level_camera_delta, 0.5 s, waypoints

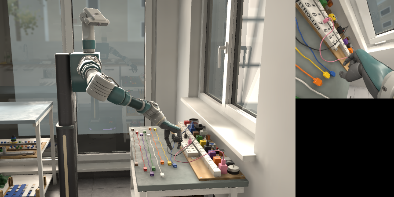R 138 542 1444, 12 93 -36, 98 -5 20, 11, tips 15 29 125, 15 65 125, 6 43 74, -10 40 66, -21 39 60. Base. Camera 1434, 0 20 98, 100 -1 0

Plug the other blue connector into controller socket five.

R496546487499500500501t500500500i500500500m500500500r500500500l500500500 B500500500
